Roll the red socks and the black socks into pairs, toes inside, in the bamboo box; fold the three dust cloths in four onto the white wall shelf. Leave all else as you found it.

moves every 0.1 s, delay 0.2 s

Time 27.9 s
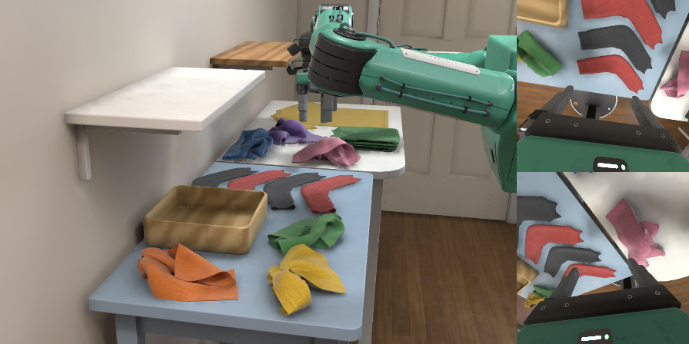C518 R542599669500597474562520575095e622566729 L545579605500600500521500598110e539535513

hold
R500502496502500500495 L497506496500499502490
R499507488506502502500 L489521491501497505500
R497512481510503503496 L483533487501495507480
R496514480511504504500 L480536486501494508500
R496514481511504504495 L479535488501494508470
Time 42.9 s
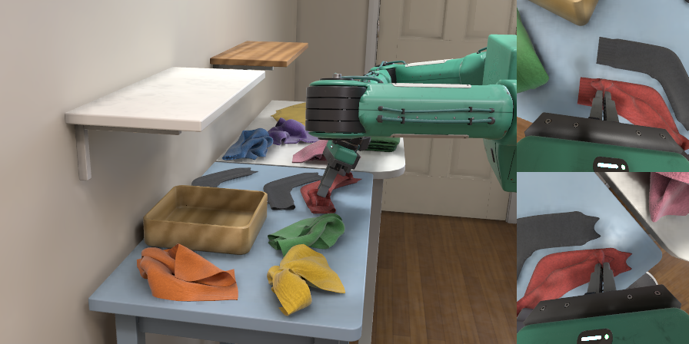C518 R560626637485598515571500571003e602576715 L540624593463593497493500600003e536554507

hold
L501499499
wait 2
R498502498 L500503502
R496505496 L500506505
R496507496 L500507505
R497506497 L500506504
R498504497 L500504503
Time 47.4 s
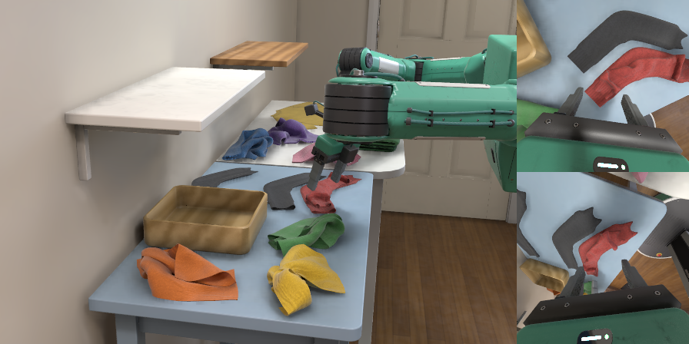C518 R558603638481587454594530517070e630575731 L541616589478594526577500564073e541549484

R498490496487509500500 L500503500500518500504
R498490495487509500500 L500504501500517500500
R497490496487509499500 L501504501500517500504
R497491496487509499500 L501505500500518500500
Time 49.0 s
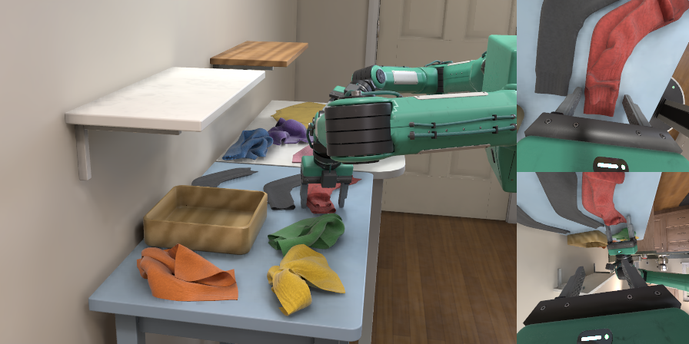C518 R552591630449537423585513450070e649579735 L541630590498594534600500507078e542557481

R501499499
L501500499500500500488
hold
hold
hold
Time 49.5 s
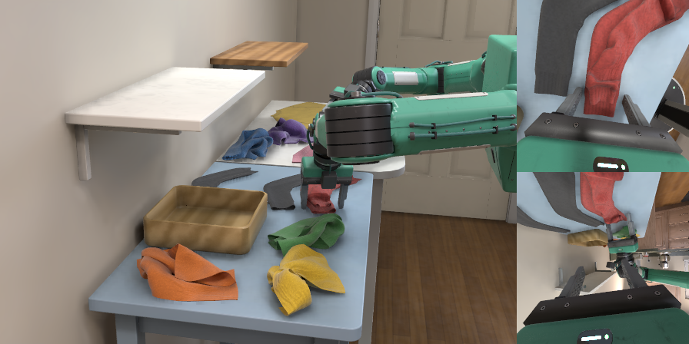C518 R552591630449537423585513450070e649579735 L541630590498594534600500507066e542557481

L500500499500500500487
hold
hold
L501500500500500500490
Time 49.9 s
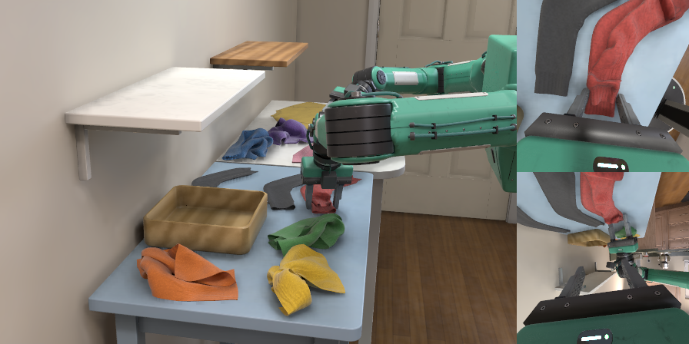C518 R552591630449537423585513450070e649579735 L541630590498594534600500507053e542557481

L501500500500500500490
L501500500501500500497
hold
hold
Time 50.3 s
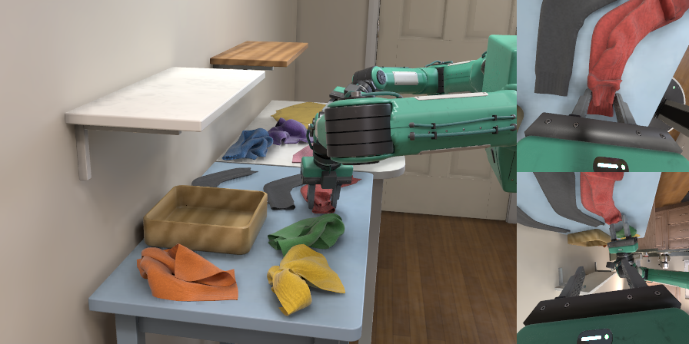C518 R552591630449537423585513450070e649579735 L541630590498594534600500507040e542557481

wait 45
L501500500500500500490
L501500500500500500490
L501500499500500500494
hold
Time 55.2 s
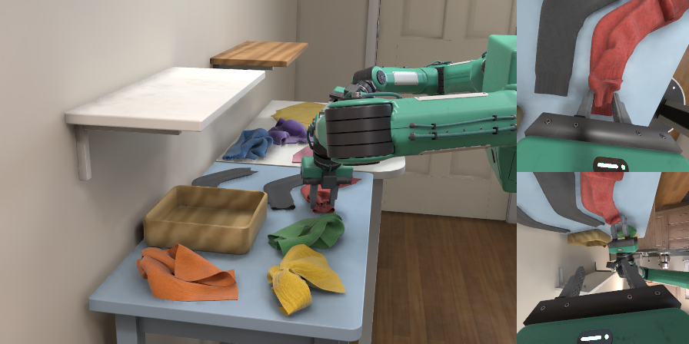C518 R552591630449537423585513450070e649579735 L541630590498594534600500507027e542557481

L501500499500500500497
hold
L501500499500500500490
hold
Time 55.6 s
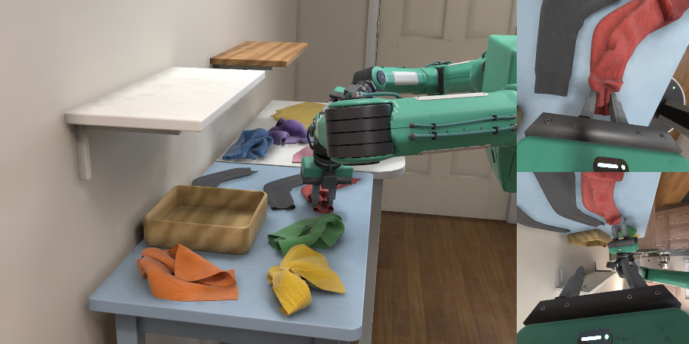C518 R552591630449537423585513450070e649579735 L541630590498594534600500507016e542557481

L500499499500500500497
hold
hold
L501499500500500500494
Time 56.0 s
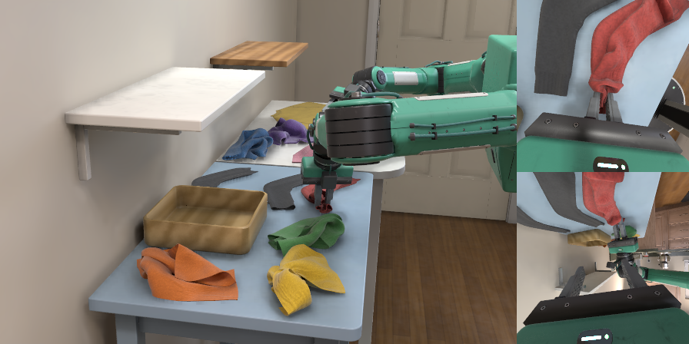C518 R552591630449537423585513450070e649579735 L541630590498594534600500507012e542557481

L501499500500500500494
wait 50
L501499499
hold
hold
L502488502501497500500
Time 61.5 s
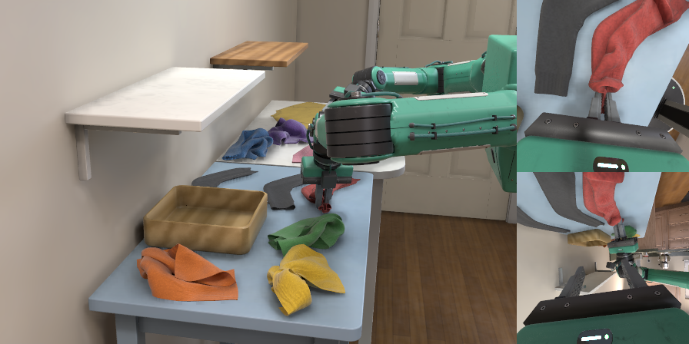C518 R552591630449537423585513450070e649579735 L541630590498594534600500507007e542557481

L503478504501494500500
L503472506501494500500
L504472506501494500500
L503471507501493501500
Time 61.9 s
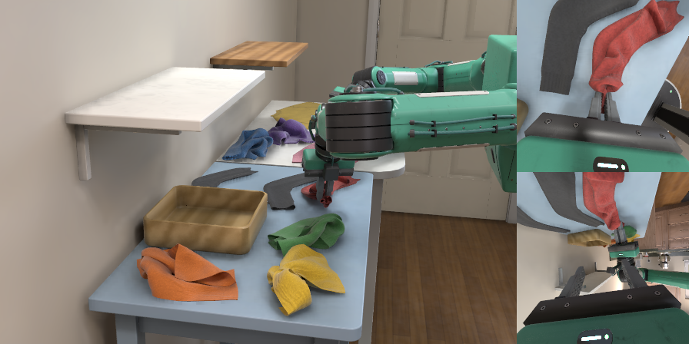C518 R552591630449537423585513450070e649579735 L542623592496594535599500513007e542554482

L503470507501493501500
L502469507502494500500e500483505
L502468507502494500500
L501467507502493501500
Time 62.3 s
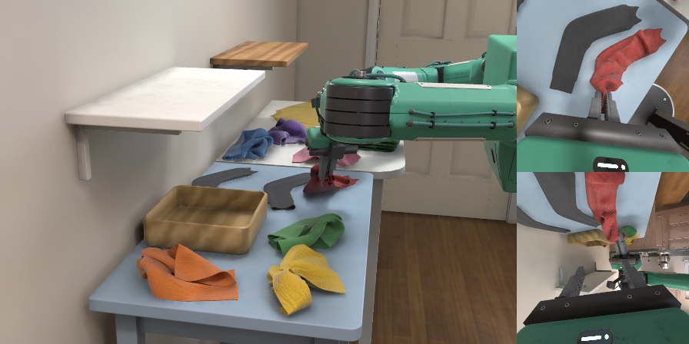C518 R552591630449537423585513450070e649579735 L543610595492593536597500522007e542547484

L500466508502492501500
L500463510503491501500
L500462511503491502500e501480509
L500462511503491502500e502477510
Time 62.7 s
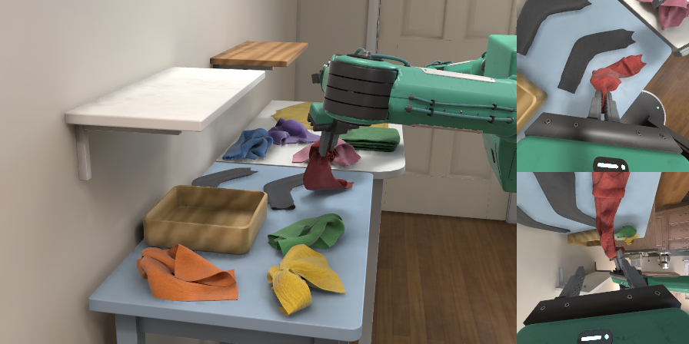C518 R552591630449537423585513450070e649579735 L543594600486591538594500535007e542540486

L500460511503491502500e503476510
L500460511503491501500e503478510
L499460510503492501500e504479510
L499460509503492502500
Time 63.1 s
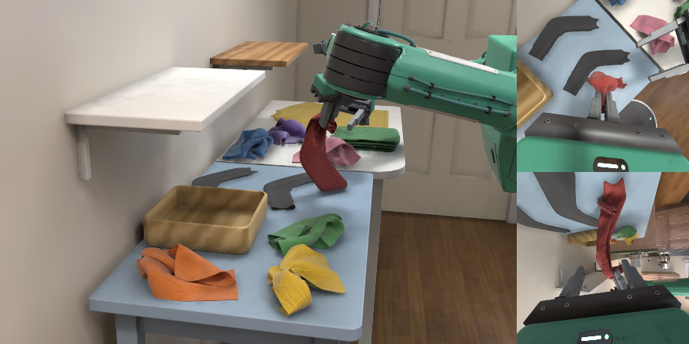C518 R552591630449537423585513450070e649579735 L542580604479590539589501546006e543530491

L499460507503491502500
L499462504503491501500
L499464502503491501500
L498466500503492502500
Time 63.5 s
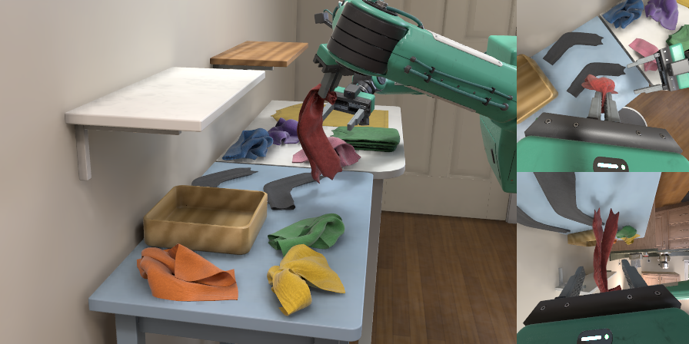C518 R552591630449537423585513450070e649579735 L542563608473588540583500556006e545521494

L498466499503492503500e508481502
L498467499503492503500e509480502
L498468499502493503500e508482503
L497468498502493502500e508484503
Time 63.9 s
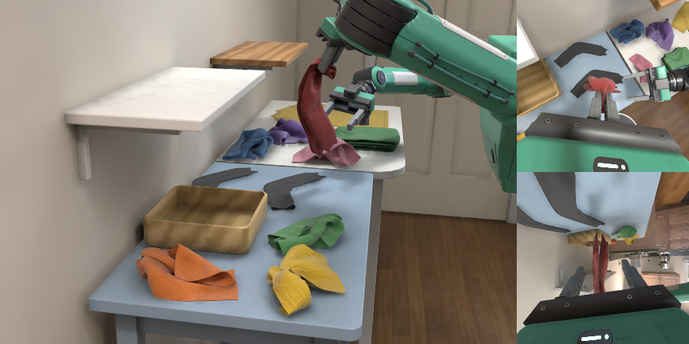C518 R552591630449537423585513450070e649579735 L541549608465585540575500566006e549513495

L497468498502492502500
L498469497502492502500
L498470497503492503500
L496470496503492503500
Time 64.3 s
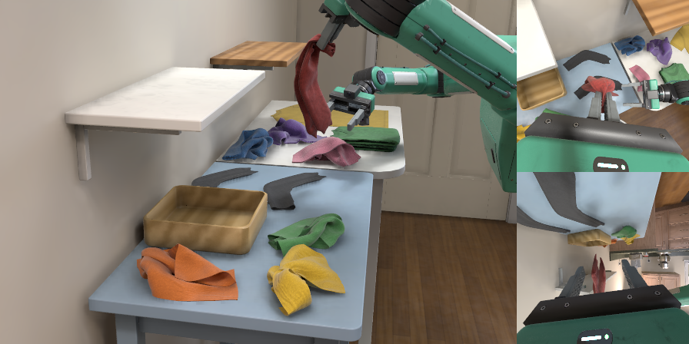C518 R552591630449537423585513450070e649579735 L539536608459583538568501574006e552506496

L496471495502493503500
L497472495502493502500
L497474495502493502500e509487502
L498483496502495502500
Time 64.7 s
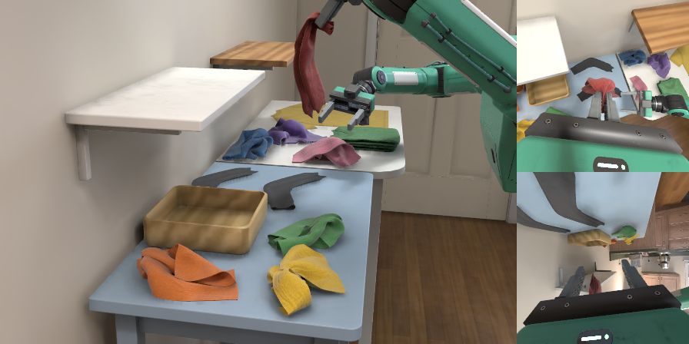C518 R552591630449537423585513450070e649579735 L537524606452580536559500580006e556500497

hold
hold
hold
hold
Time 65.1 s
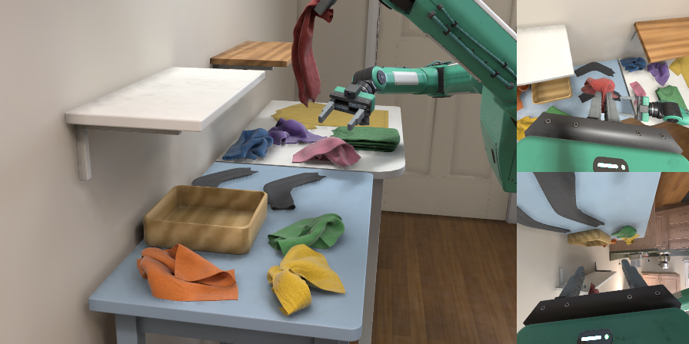C518 R552591630449537423585513450070e649579735 L537520606449579535556500583006e558498497

hold
hold
hold
hold
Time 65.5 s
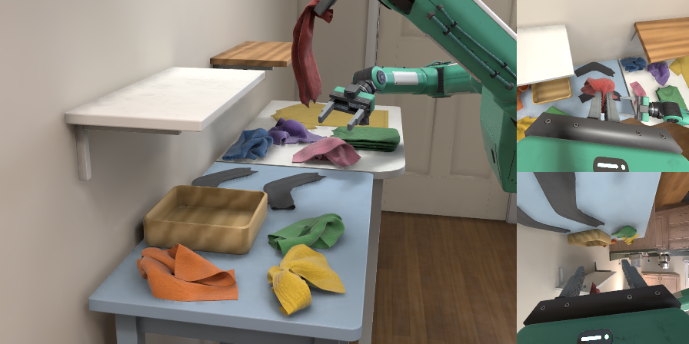C518 R552591630449537423585513450070e649579735 L537520606449579535556500583006e558498497

hold
hold
hold
hold
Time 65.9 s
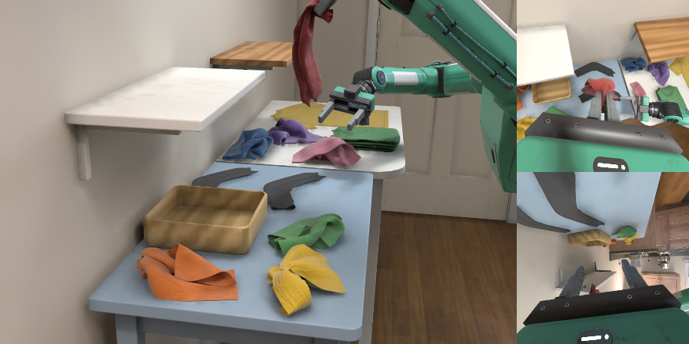C518 R552591630449537423585513450070e649579735 L537520606449579535556500583006e558498497

hold
hold
hold
hold
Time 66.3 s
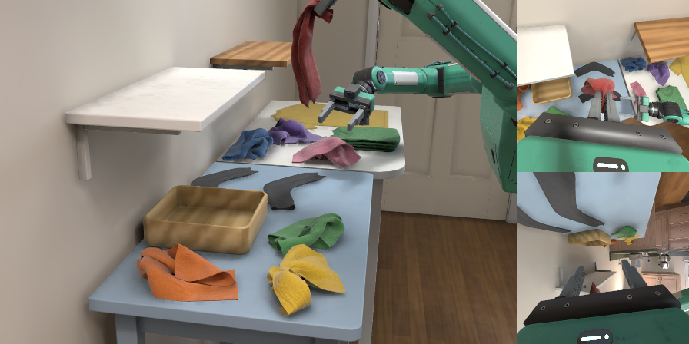C518 R552591630449537423585513450070e649579735 L537520606449579535556500583006e558498497

hold
hold
hold
hold
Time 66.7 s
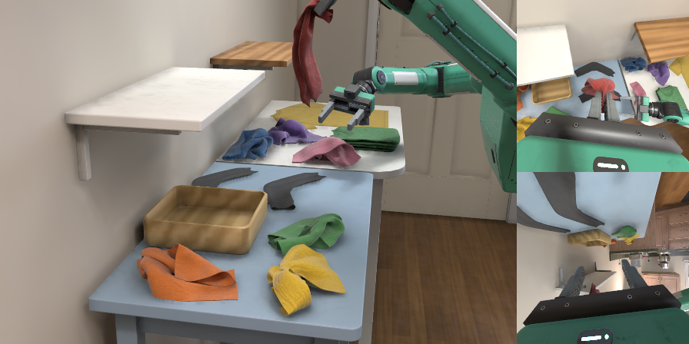C518 R552591630449537423585513450070e649579735 L537520606449579535556500583006e558498497

hold
hold
hold
hold
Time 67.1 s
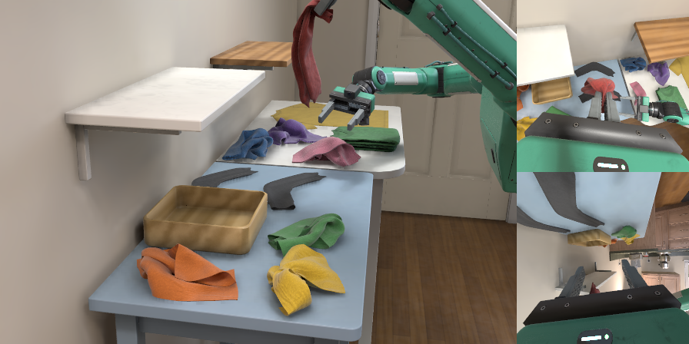C518 R552591630449537423585513450070e649579735 L537520606449579535556500583006e558498497

R496483501500501498500
R491466503499502496497
R490461503499502496500
R490464502499502496500
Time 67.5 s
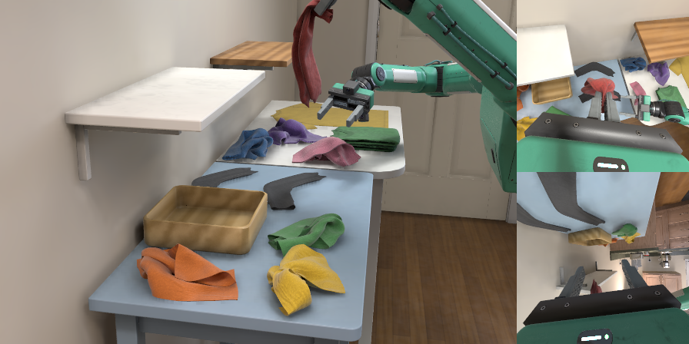C518 R550584631449538423585510448067e647577735 L537520606449579535556500583006e558498497

R490469502499502495500
R491474501499502495497
R490481501499502496500
R491488500499502496496
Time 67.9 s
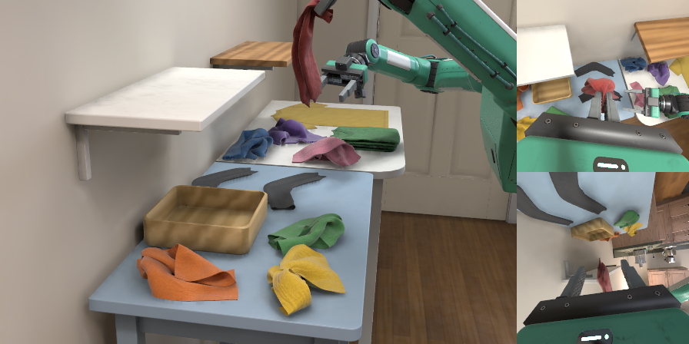C518 R545571633449541424584503446064e640574734 L537520606449579535556500583006e558498497

R491494497e487497497
R491498495500500499497
R490500491
R490501487500500500496
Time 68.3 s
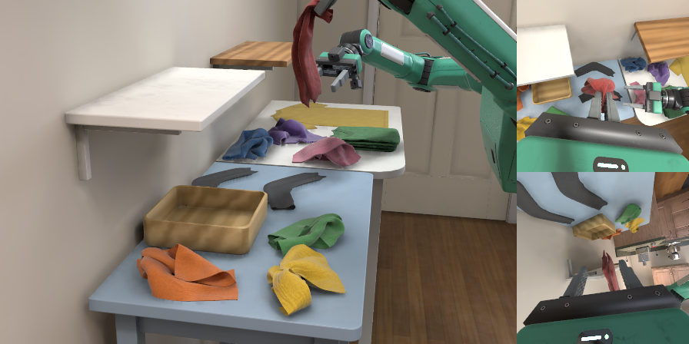C518 R540568632450543425583499445057e635573733 L537520606449579535556500583006e558498497

R490502483
R491503480500500501497
R491505477e478500491
R491506478e482485495
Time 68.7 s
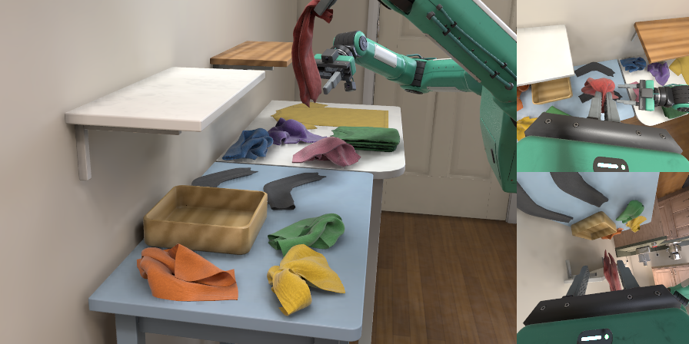C518 R536570625450542424583500445050e627575730 L537520606449579535556500583006e558498497

R494504485e489483498
Re497492500
hold
hold
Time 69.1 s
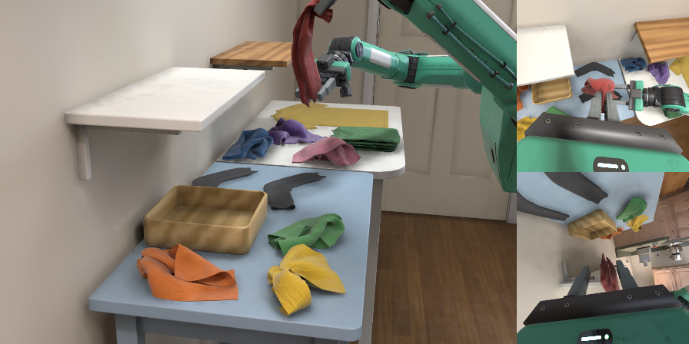C518 R534572620450542424583500445050e622570728 L537520606449579535556500583006e558498497

hold
hold
R501498495500500500486e498484501
R500498494500500500472e498471502
R499498495e498473501
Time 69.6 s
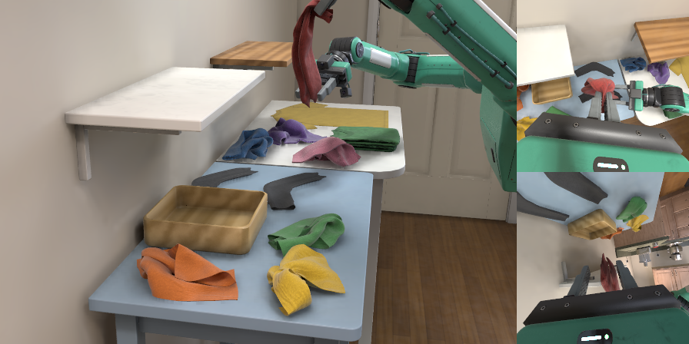C518 R534572620450542424583500445050e622568729 L537520606449579535556500583006e558498497

R500499497e498484500
hold
hold
hold
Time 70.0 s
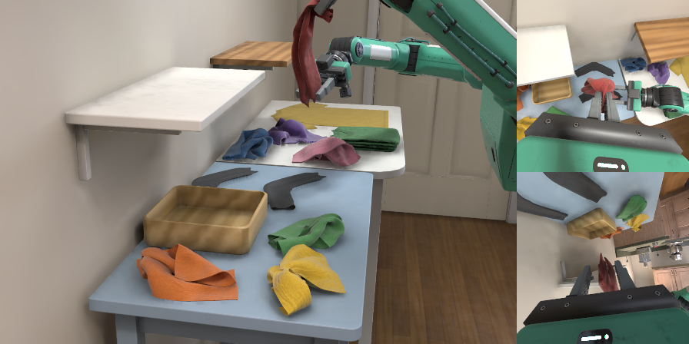C518 R533572618450542424583500445024e622560729 L537520606449579535556500583006e558499497

R501500498500500500478
hold
hold
hold
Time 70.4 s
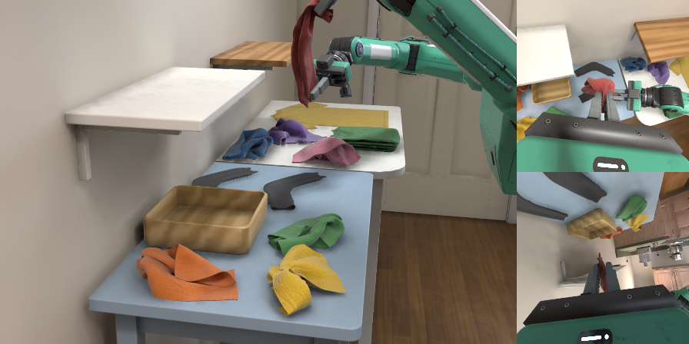C518 R533571618450542424583500445004e622560729 L537520606449579535556500583006e558499497

hold
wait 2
L501499499
R501498498e499492500
Re499491500
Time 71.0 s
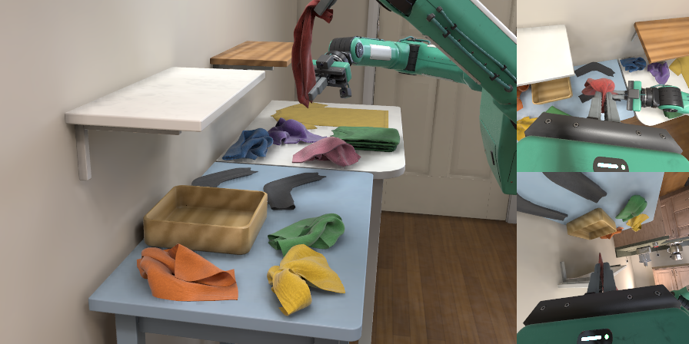C518 R533572618450542424583500445004e622560729 L537520606449579535556500583006e558499497

R502499499
hold
R501499499
hold
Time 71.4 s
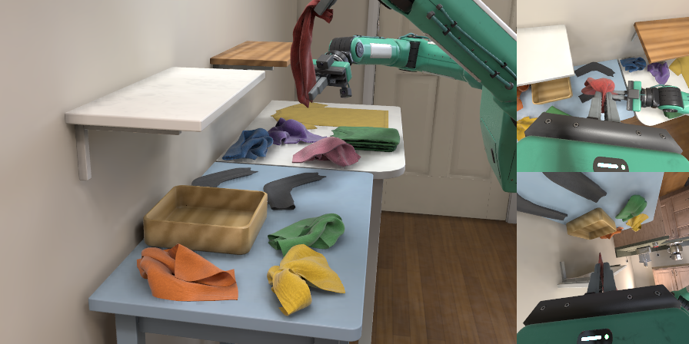C518 R534571618450542424583500445004e623557729 L537520606449579535556500583006e558498497

hold
hold
hold
hold
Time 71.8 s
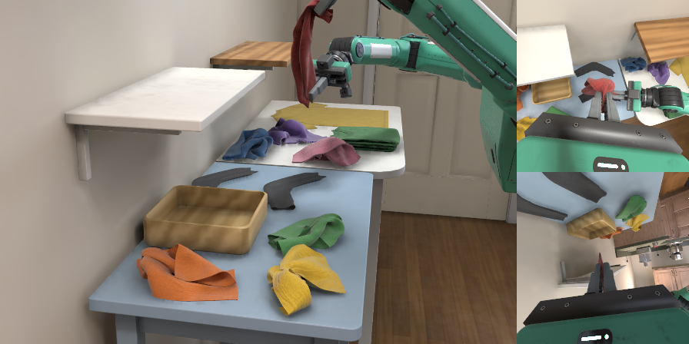C518 R533571618450542424583500445004e622557729 L537520606449579535556500583006e558498497

hold
R500499499504498506500 L497500502
R499499499507496511500 L493501506
R498499499508495514500 L492502508
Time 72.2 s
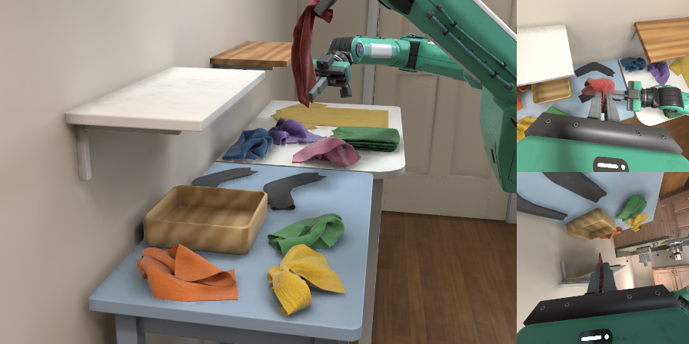C518 R533571618449542425584506447004e622557729 L536520607449579535556500583006e558498497

R498499499507496514500 L492502508
R499499499508496514500 L492502508
R499499500508496513500 L492502507
R499499500508495513500 L493502507
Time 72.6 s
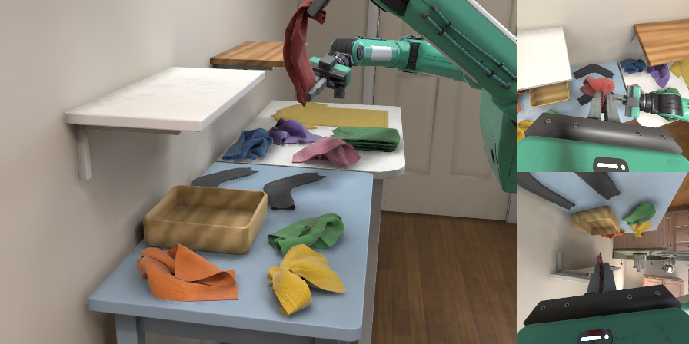C518 R532571618446540426584526453004e623558729 L532521610449579535556500583006e556499501

R499499499508495514500 L493502507
R499499498508496514500 L493503507
R500499498508496514500 L493504506
R500499498509496514500 L493504506
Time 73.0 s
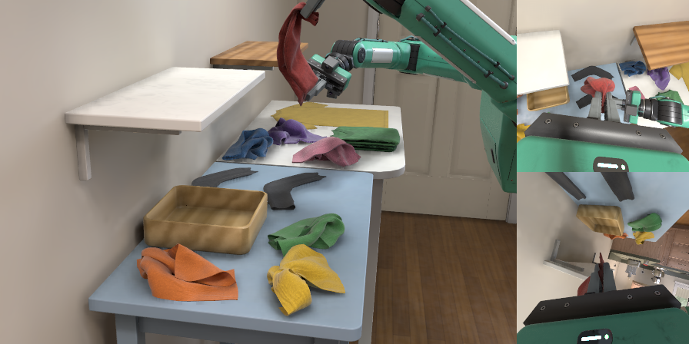C518 R531571619443537426580547463004e623559730 L529522614449579535556500583006e555500504

R500498499509496513500 L494504506
R500498499508495513500 L495503506e499501507
R500498498508495513500 L495503506e499500507
R500498498509496514500 L495504505
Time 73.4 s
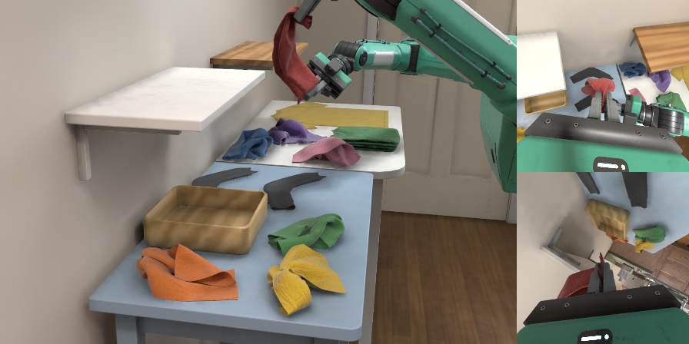C518 R531571618441535427571566474004e623560730 L525525617449579535556500583006e554501507

R500498498509496514500 L495505505
R500499498508496513500e499498499 L495505504499500499500
R501498498508496513500 L496505505
R501497498509496514500 L496506505499501498500
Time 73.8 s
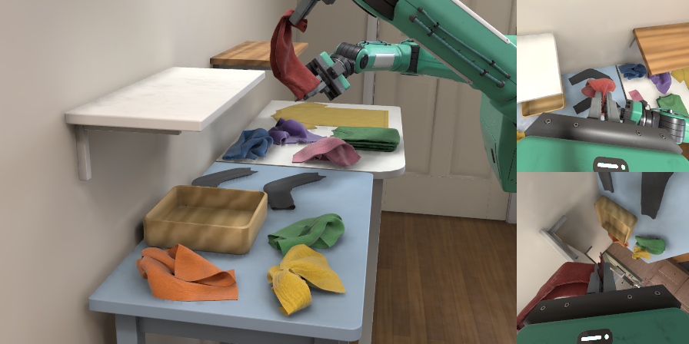C518 R531571618439532427557581487004e623560730 L523527620449579534556500583006e553502510

R501498497509496514500 L496507504499501498500
R501498497509496513500 L496507504499500498500
R502498497509496513500 L497507504499500498500
R502497497509496514500 L497508504499501498500
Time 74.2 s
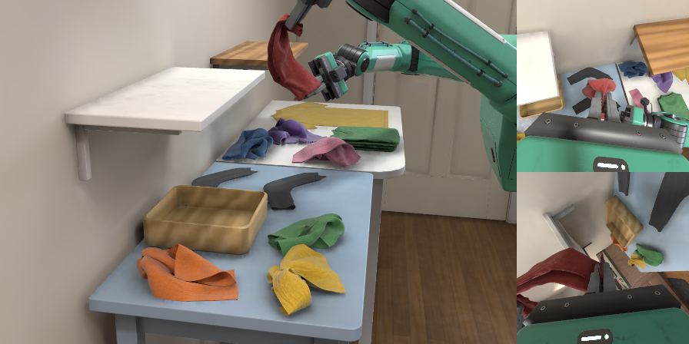C518 R531570618437528427538592503004e624560730 L521530622452581533557500582006e551503513

R502498497509496514500 L497508504499501498500
R502498497509496513500 L497509503499500499500
R502497497509496513500 L497509503498500499500
R502497497509496514500 L497509503498501498500
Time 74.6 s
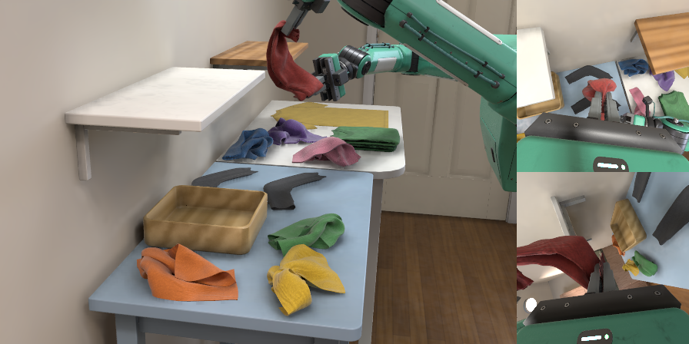C518 R531569617437525427519597517004e624560730 L519534625455583532558500582006e550506516

R502497497508496514500e499496499 L497510504499501498500
R502498497509496513500 L497510503499500498500
R503498497509496513500 L498510503499500498500
R504497497509497513500 L498511503499501498500
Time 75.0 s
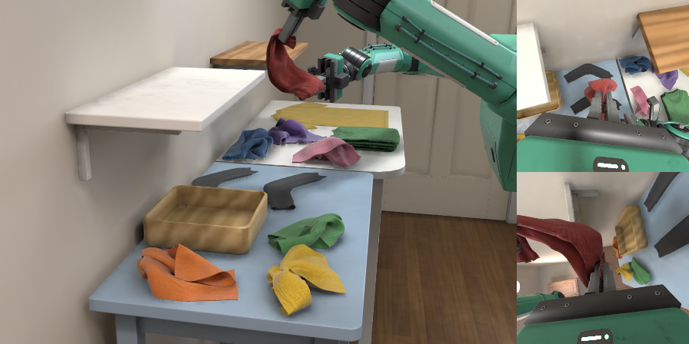C518 R532568616436522426498595530004e624559730 L517539627458585530558500581006e549508518

R503497496509497514500 L498512503
R503498496509496514500 L499511502499501499500
R504498496509496514500 L499511502499501498500
R504497496509497514500 L499512502498500498500
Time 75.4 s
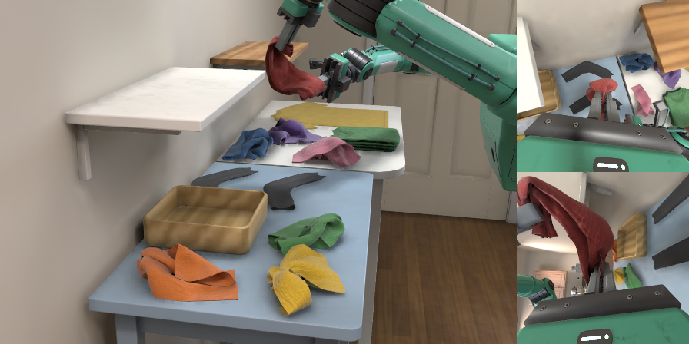C518 R533568616436518425477588541004e625559730 L516544628460587529560500580006e547511520

R503497496508497512500 L499512502499500498500e499505507
R502499497505498508500 L500506501
R502499498502499503500 L501501499500500500500
hold
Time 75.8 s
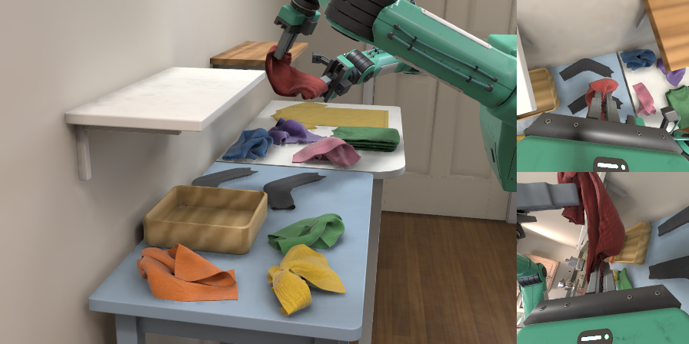C518 R534567615436516424464580547004e625559730 L515549630463588528560500580006e547513522

hold
hold
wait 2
R500500498
hold
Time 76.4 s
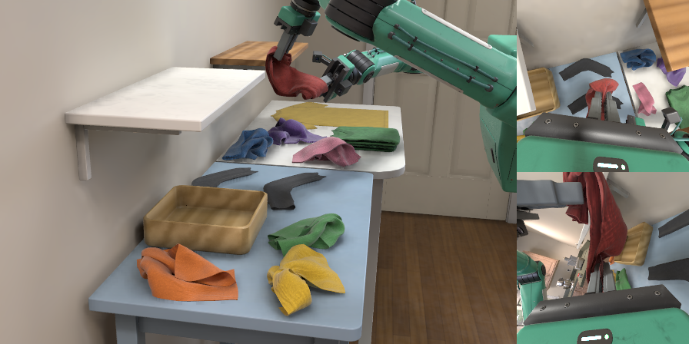C518 R534567615437516424463580547004e625559731 L516548630462588528560500580006e547512522

hold
hold
R501498499505499506500 L503499503
R500498499510499513500 L505499507
R500498499512499515500 L506499509
